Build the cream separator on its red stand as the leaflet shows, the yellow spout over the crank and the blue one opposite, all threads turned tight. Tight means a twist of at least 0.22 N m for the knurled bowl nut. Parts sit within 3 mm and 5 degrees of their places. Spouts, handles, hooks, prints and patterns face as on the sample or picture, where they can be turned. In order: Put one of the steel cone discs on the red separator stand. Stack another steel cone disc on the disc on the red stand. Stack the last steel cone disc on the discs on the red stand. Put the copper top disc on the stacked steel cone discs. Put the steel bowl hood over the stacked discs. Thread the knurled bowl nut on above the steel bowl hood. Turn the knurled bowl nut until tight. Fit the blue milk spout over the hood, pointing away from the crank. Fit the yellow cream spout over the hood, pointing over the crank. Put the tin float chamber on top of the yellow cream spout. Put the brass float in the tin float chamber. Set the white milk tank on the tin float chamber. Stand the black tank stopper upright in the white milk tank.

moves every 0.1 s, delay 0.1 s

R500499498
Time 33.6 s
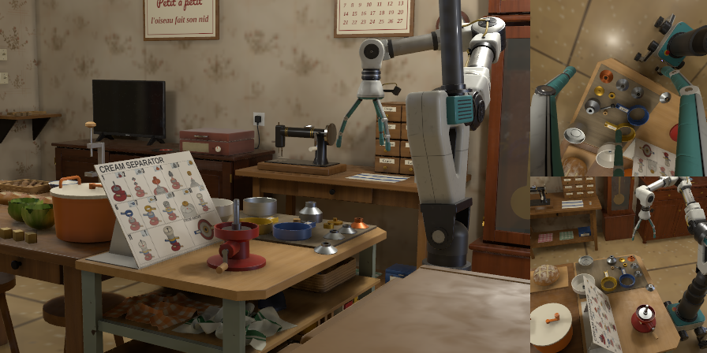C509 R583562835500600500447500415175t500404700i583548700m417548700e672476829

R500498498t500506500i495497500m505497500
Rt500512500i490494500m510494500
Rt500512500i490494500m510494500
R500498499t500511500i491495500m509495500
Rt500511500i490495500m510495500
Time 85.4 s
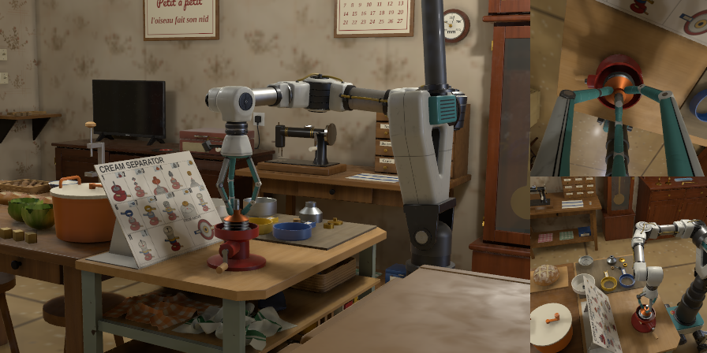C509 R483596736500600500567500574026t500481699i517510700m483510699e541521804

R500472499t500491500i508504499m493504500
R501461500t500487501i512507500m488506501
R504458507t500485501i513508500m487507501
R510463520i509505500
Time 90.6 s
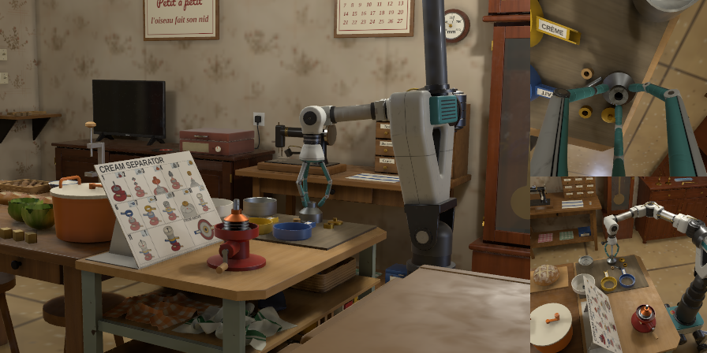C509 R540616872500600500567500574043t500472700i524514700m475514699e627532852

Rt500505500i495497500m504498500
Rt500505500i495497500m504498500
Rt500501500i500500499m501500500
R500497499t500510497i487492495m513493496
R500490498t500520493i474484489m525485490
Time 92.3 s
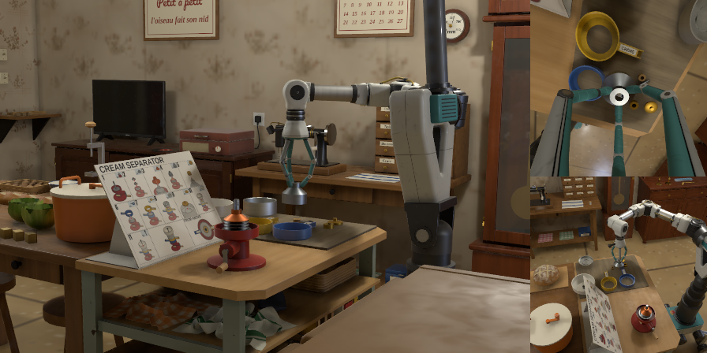C509 R524593833500600500567500574030t500480698i519511699m481511699e611523851

R472480433e455489489
R473480433i465480484m535481484e454486486
R473480434
R473480434
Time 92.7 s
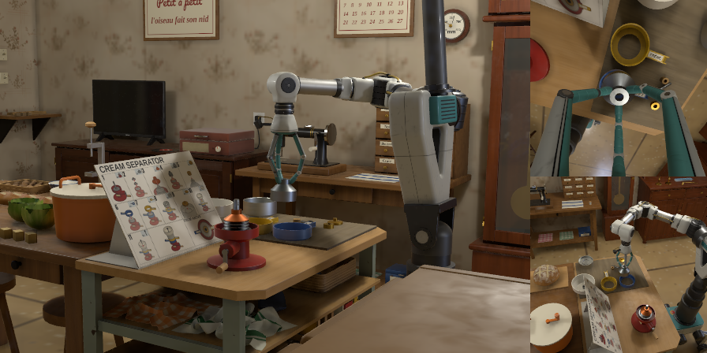C509 R514586812500600500567500574030t500480698i519511699m481511699e596519847

R472481434
R472481434
R473480433
R473480434
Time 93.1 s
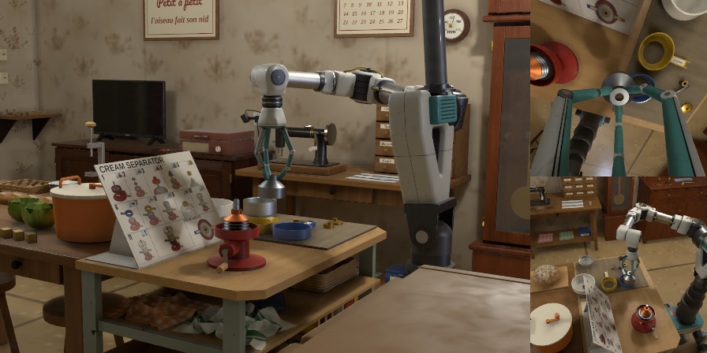C509 R505580790500600500567500574030t500480698i519511699m481512699e578515839

R473480434
R472481434e455485460
R472482433
R473483433
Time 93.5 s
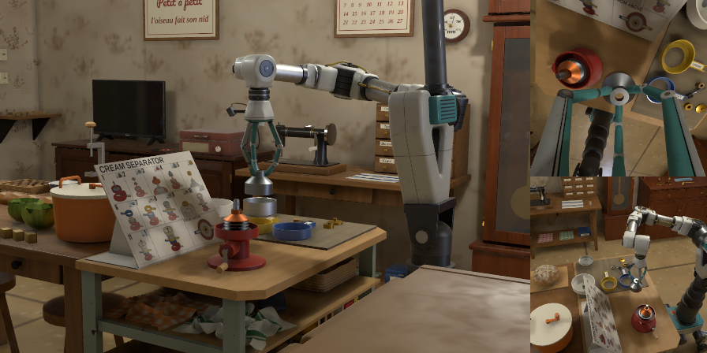C509 R496574768500600500567500574030t500480698i519511699m481512699e562511827

R473485434t500524492i464481483
R475489440
R479494448
R485500462m536481483
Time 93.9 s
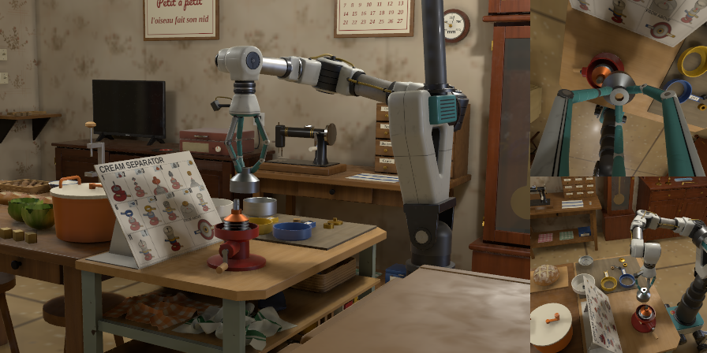C509 R487570747500600500567500574030t500480698i518512699m481512699e548507810

R491504476
R496506489
R499505496
hold
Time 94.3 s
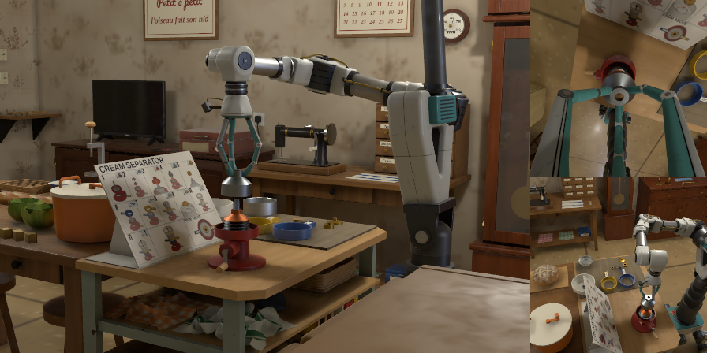C509 R483571737500600500567500574030t500480698i518512699m481512699e543507802

hold
R501499498
hold
Rt500523492m537482483
hold
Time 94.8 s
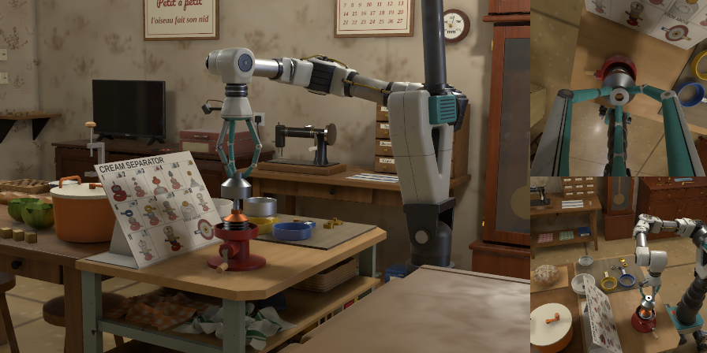C509 R483571737500600500567500574030t500480698i518512699m481512699e543507802

R500503498
R500510497
R500520497
R500526498
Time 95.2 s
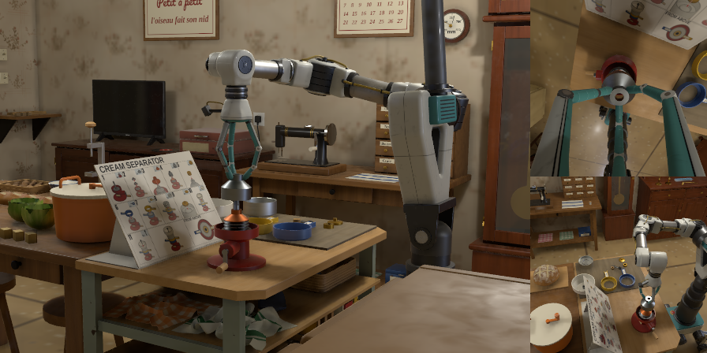C509 R483574736500600500567500574030t500480698i519512699m481512699e543508802

R500530498
R501532498
R500532498
R501530499
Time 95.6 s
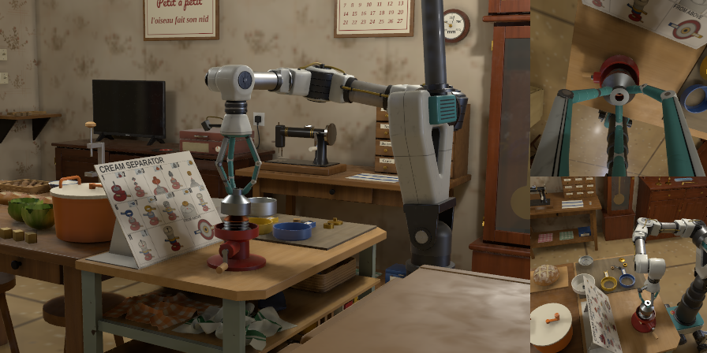C509 R482584736500600500567500574030t500480698i519512699m481512699e542513803

R500524499
R500518499
R500512498
hold
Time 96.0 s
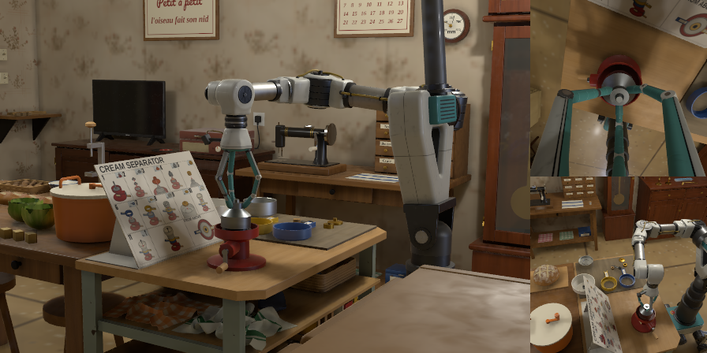C509 R482592736500600500567500574030t500480698i519512699m481512699e541518803

hold
hold
Rt500517495i472486489m528485488
R500499499t500506498i490495497m510495497
Rt500499500i501500500m499500500
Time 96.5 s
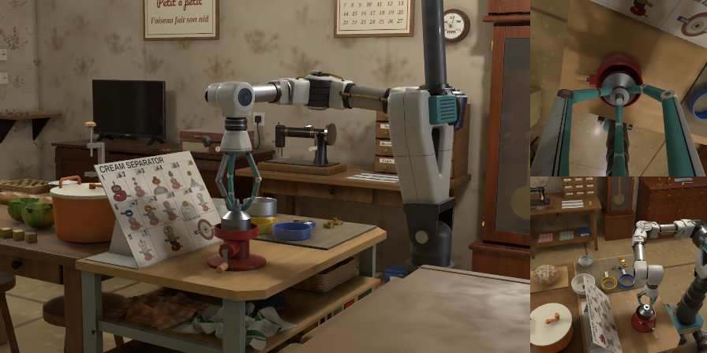C509 R482593736500600500567500574030t500480698i519512699m481512699e541519803

R500497499t500499500i501500500m499501500
R501489499t500498500i501500500m499501500
R501479499t500498500i501501500m499501500
R502469501t500494500i505503500m496502500
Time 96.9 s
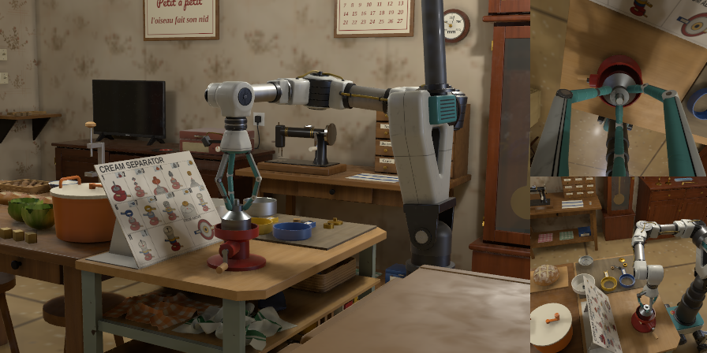C509 R482593736500600500567500574035t500478698i521513699m479514699e541518803

R505464505500499500500t500489501i509505500m491504500
R513470517500498500500t500490501
R521479530500497500500
R530493543500494499500t500498500
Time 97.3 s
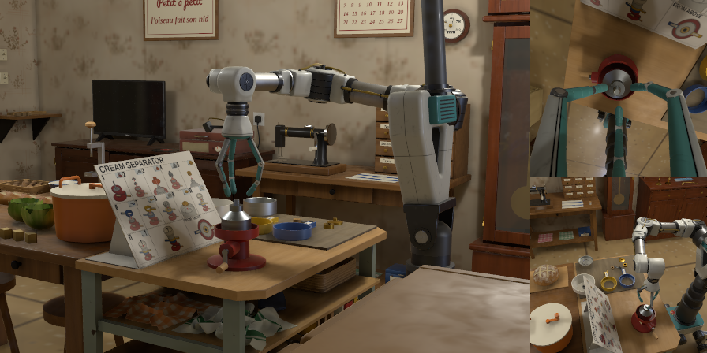C509 R484582738499600500567501575054t500467699i529517700m471517699e543513805

R535503552500492499500t500499500
R538511555500490499500
R538515556501490500500e546508548
R538517555501490500500
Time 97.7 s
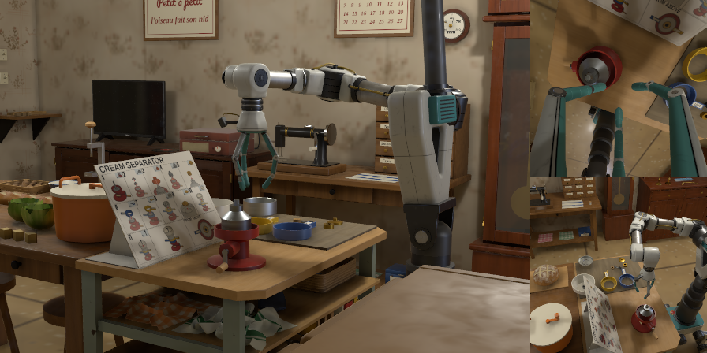C509 R494582754499600499560501580057t500465699i530518700m470518699e555514820

R538518555501490499500
R538519554500489499500
R537520554500489499500
R537520554500489499500
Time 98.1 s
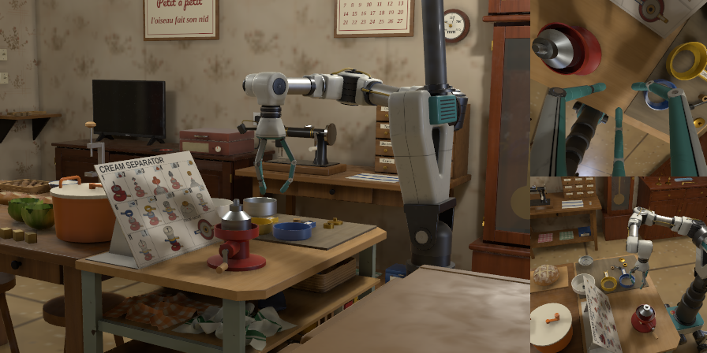C509 R507588774499600500551500586057t500465699i530518700m470518699e571517835

R537520554501490500500
R538519554501490500500
R538519554501490500500e562511522
R538519555500489499500e562511518
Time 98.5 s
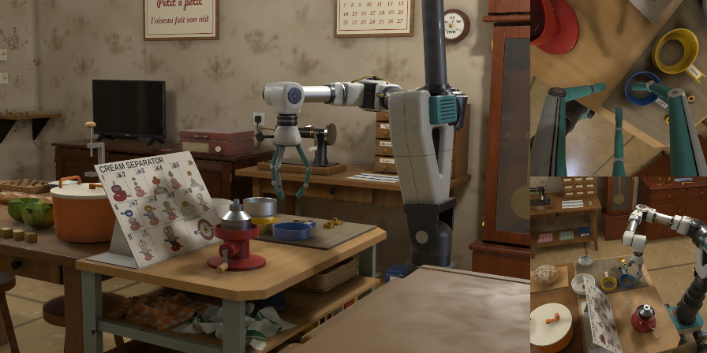C509 R519595792499600500540501592057t500465699i530518700m470518699e590523845

R537519555500489499500e561510514
R537519555500489499500e560510510
R538520554501490500500
R538520554501490500500
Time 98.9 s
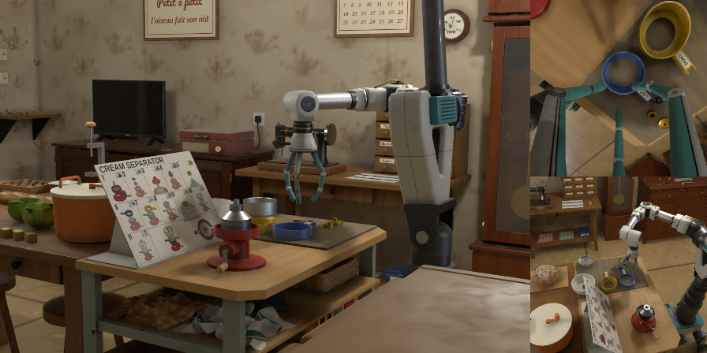C509 R531602811500600499528501596057t500465699i530518700m470518699e611526851

R537520554501490500500
R536522554500490500500
R535523552500491500500
R532523546
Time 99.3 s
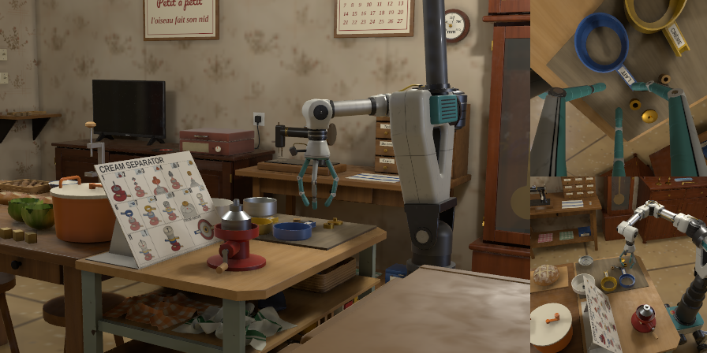C509 R543609830500600499516501599057t500465699i530518700m470518699e629529852

R526522537501496500500
R518519525
R510515513
R504510505
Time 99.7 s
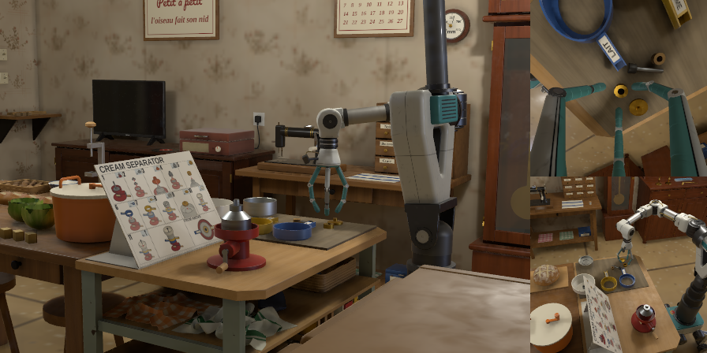C509 R552617844500600499511501599057t500465699i530518700m470518699e641532850

R501506501
R500503499
hold
hold
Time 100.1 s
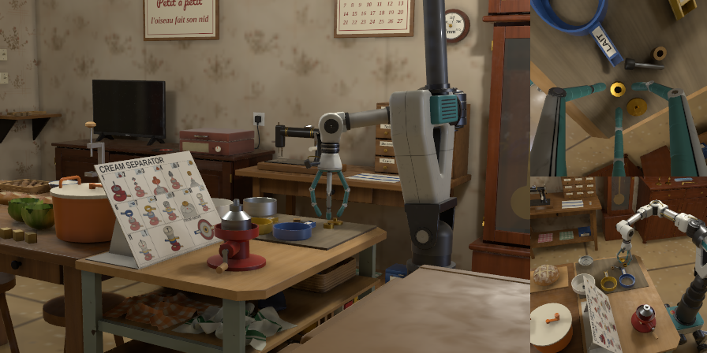C509 R553620845500600500510500599057t500465699i530518700m470518699e641532850

hold
R500507498t500502500i498498500m502498500
R500515497t500503500i495497499m505497499
R500520497t500512497i484491496m516491496e496502501
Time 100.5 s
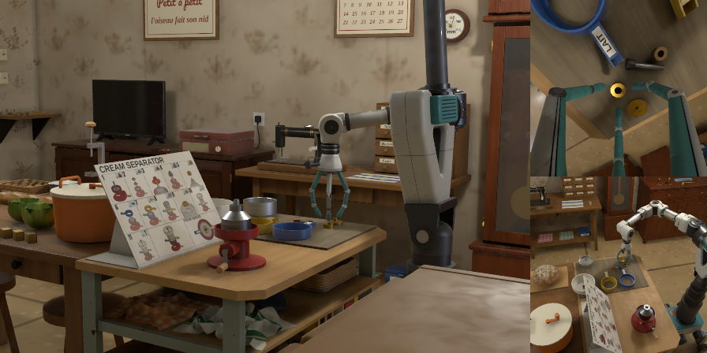C509 R553621845500600500510500599055t500466699i529517700m471517699e641533850

R500518498t500502500i498499500m502499500e497501501
R500511499t500498501i504502501m496502501e499502500
Re500501500
R501501498
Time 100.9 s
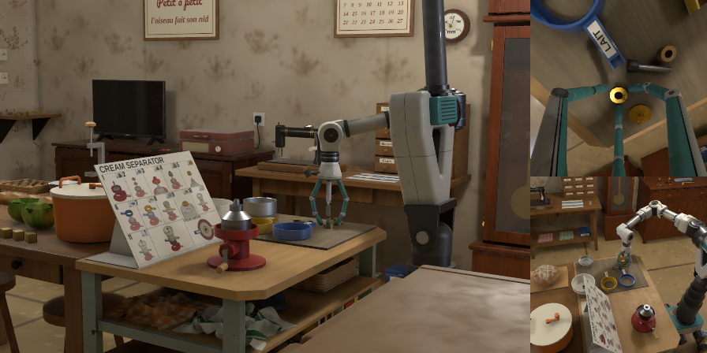C509 R553627845500600500510500599047t500469699i526515699m474515699e640533851

hold
hold
hold
R500499499t500505500i497498500m503498500
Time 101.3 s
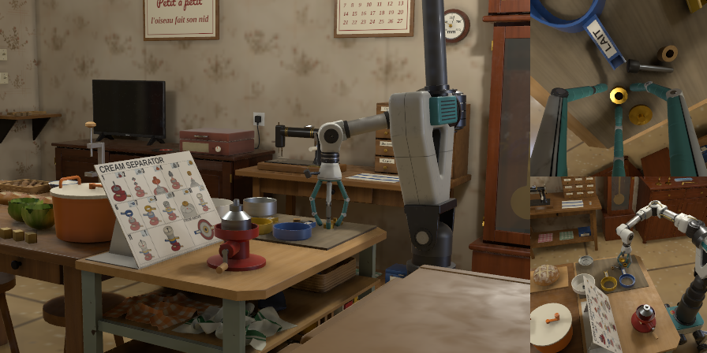C509 R553628845500600500510500599050t500469699i527516699m473516699e640533851

hold
R500500499t500505500i497498500m503498500
Rt500505500i497498500m503498500
Rt500505500i497498500m503498500
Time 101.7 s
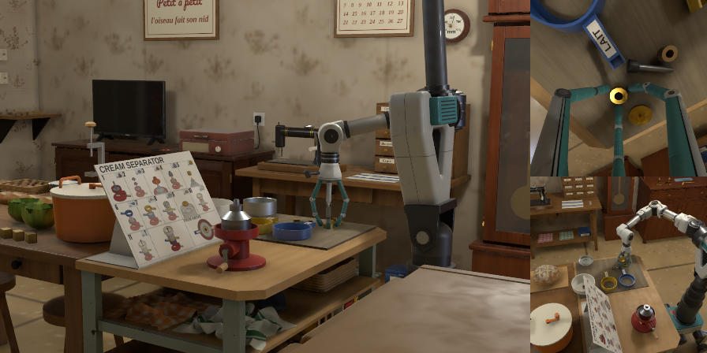C509 R553628845500600500510500599041t500474699i524514699m476514699e640533851

Rt500505500i497498500m503498500
Rt500505500i497498500m503498500
Rt500501500i497498501m503498501
Rt500499500i497498501m503498501
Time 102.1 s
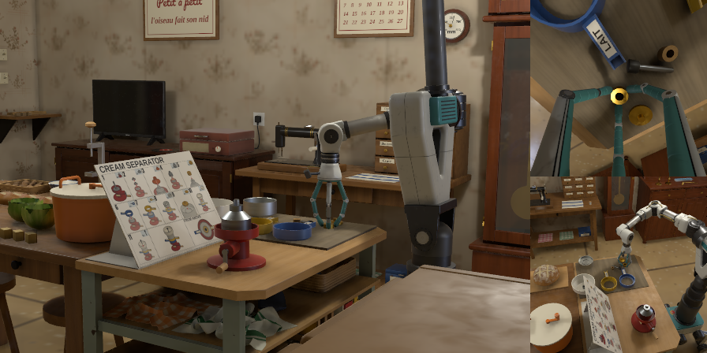C509 R553628845500600500510500599031t500480700i520511699m480511699e640533851

R500497499t500502500i499500500m501500500
R500490498t500515496i484491494m516491494
R498481496t500527490i469482486m531482486
R493470487500498500500t500534485i459476478m541476478
R486463477500495500500t500532486i459476478
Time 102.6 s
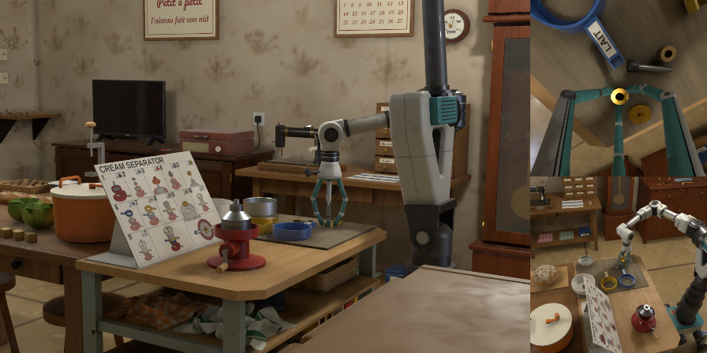C509 R553626845500600500510500599027t500483699i518511699m482511699e640533851

R478462466500488500500t500530487i459475478
R474466460500482500500
R472471456500478500500
R472476456500476499500
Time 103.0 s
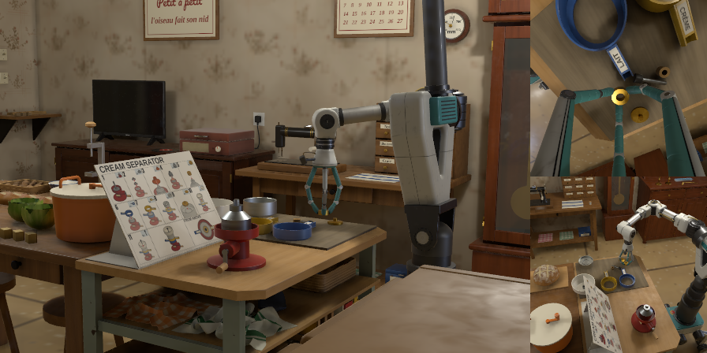C509 R547614836499600500499500600026t500484698i518512699m482512699e634530851

R472479456500476500500
R472481457500476500500
R473483456500476500500e461493498
R473483456500475500500e459492496
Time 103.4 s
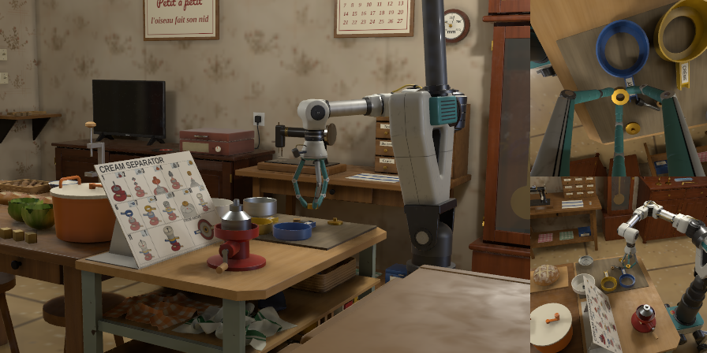C509 R538607822500600500472500596026t500484698i518512699m482512699e621529852

R472483455500475500500e459492495
R472484456500475500500e457493493
R472484456500476500500
R472484456500476500500
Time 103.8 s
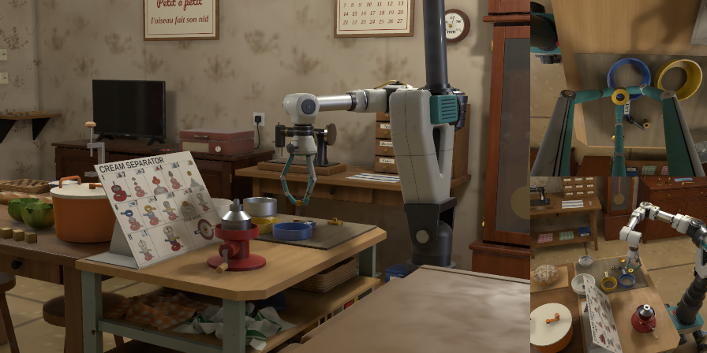C509 R529602807500600500446500584026t500484698i518512699m482512699e606526850

R473483456499476500500
R473483456499476501500
R472483456500475501500
R472484456500475501500
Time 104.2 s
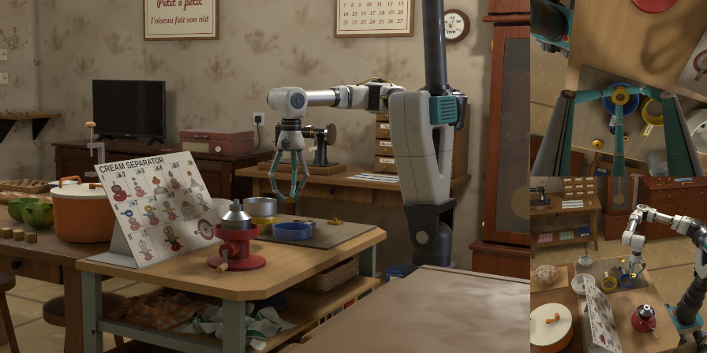C509 R519597793500600500425500566026t500484698i518512699m482512699e590524846

R472484456500476500500t500529488i458476478m541476478
R472484456500476500500e458492476
R472483456500476500500e459491474
R472483456500475501500e462489473
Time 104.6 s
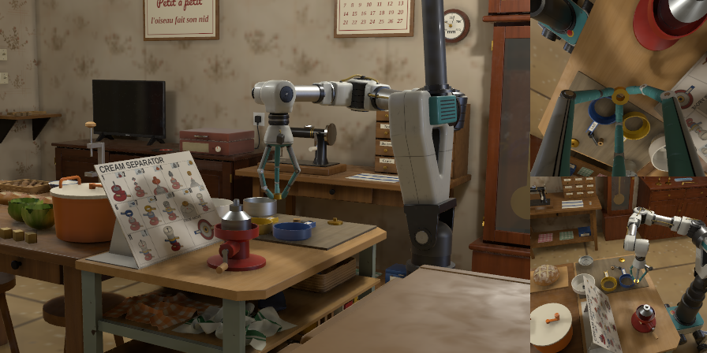C509 R510592779500600500409500542026t500484698i518512699m482512699e575521838

R473484455500475501500
R473484456500476501500
R473485456500476501500
R472485456500476500500
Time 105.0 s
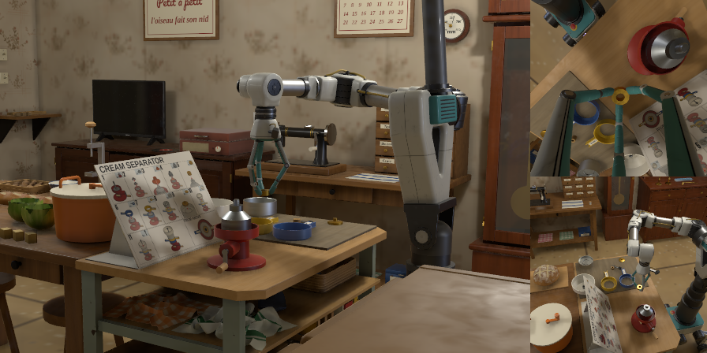C509 R501587764500600500401500515026t500485698i518512699m482512699e562518828

R470485453500476500500
R469486451500478500500
R470489452500483501500
R473494456500489501500
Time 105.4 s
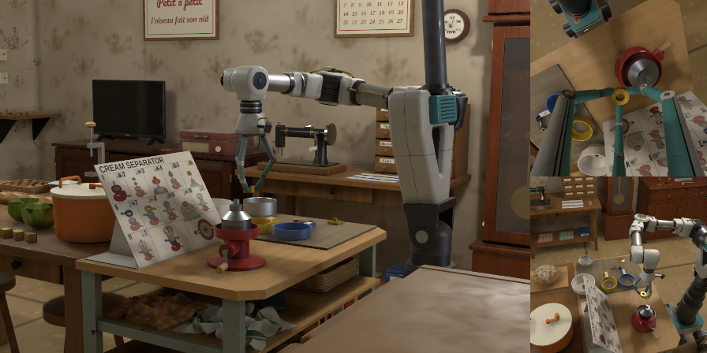C509 R491582749500600500401500487026t500485698i518512699m482512699e550516815

R480500468
R488504479
R495506490
R499505496
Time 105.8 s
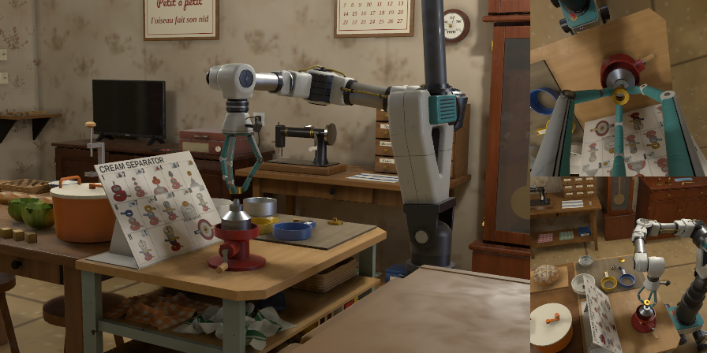C509 R483582737500600500402500478026t500485698i518512699m482512699e542516804

hold
hold
Rm542477478
hold
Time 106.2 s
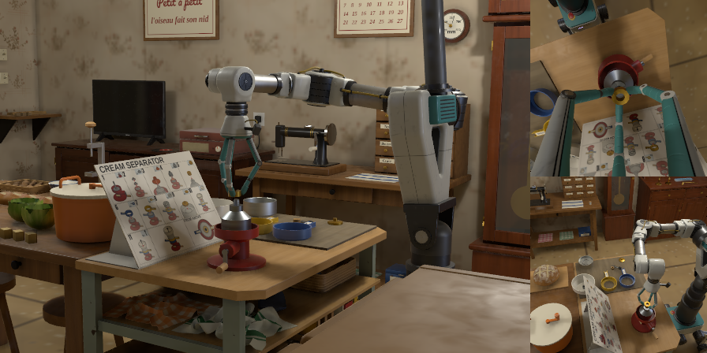C509 R483583737500600500402500478026t500485698i518512699m482512699e542516804

hold
R503502499
R505504499
R505508499
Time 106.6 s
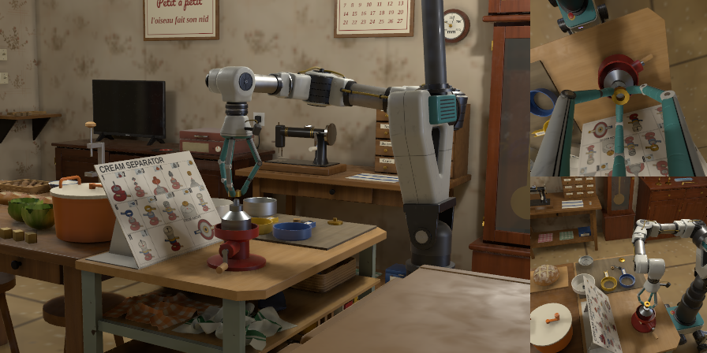C509 R483584737500600500402499478026t500485698i518512699m482512699e542517804

R503510499t500528489i457477478
R501511498
R500509498
R500506498
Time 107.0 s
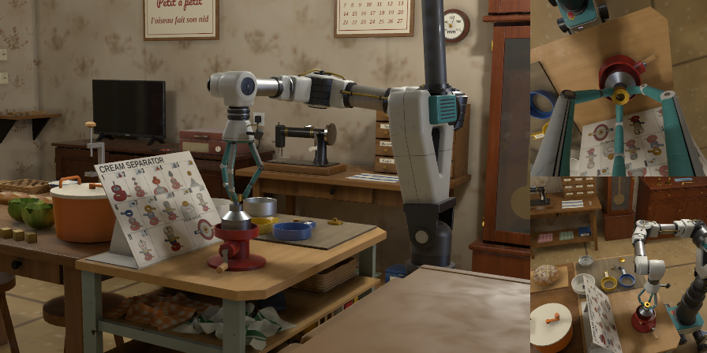C509 R484587737500600500402499478026t500485698i518512699m482512699e542518805

hold
hold
R500501498500511499500t500526490i461479481m538478481
R500501498500525499500t500523492i465481484m534481484
